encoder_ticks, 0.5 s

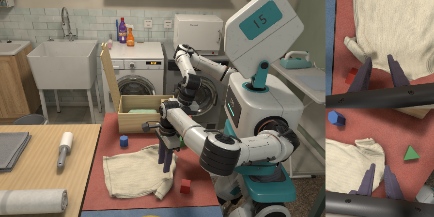R joints 110 23 -92 120 -87 85 -10, 379 -32 112, 26 4 -97, -92 -29 -26, 23. L joints 112 37 -106 112 -77 80 95, 417 131 74, 5 -2 -100, 39 -92 4, 40. Torso joints 315. Base. Camera 446 893 773, -2 -87 -50, -100 0 3
3294,2307,1001,3415,1060,3017,1939,23,3320,2469,846,3326,1169,2955,3133,40,315,0,0,2048

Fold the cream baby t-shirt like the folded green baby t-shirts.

3294,2308,1001,3416,1060,3017,1939,23,3265,2434,830,3263,1155,2951,3011,40,315,0,0,2048
